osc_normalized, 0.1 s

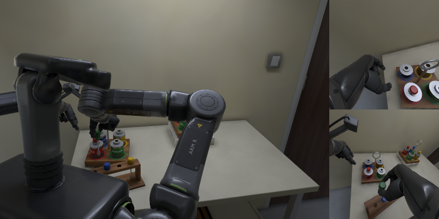R 390 129 230, 4 37 -93, 100 -10 0, 10, tips 16 28 124, 16 60 126, 6 45 63, -10 43 56, -22 42 51. L 506 317 169, 25 -28 -93, -75 -66 0, 29, tips 15 -16 124, 16 -77 126, 6 -44 74, -10 -40 66, -22 -39 60. Base. Camera -221 -315 649, 87 28 -41, 32 -95 3

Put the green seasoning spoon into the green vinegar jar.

[0.149, 0.013, -0.004, 0.002, -0.002, -0.028, 1.00, 0.000, 0.000, 0.000, 0.000, 0.000, 0.000, 0.000, 0.000, 0.000, 0.000, 0.000, 0.000, 0.000, 0.000, 0.000, 0.002, 0.000, -0.001, 0.000, 0.000, 0.000, 0.40, 0.000, 0.000, 0.000, 0.000, 0.000, 0.000, 0.000, 0.000, 0.000, 0.000, 0.000, 0.000, 0.000, 0.000, 0.000, 0.000, 0.000, 0.000]
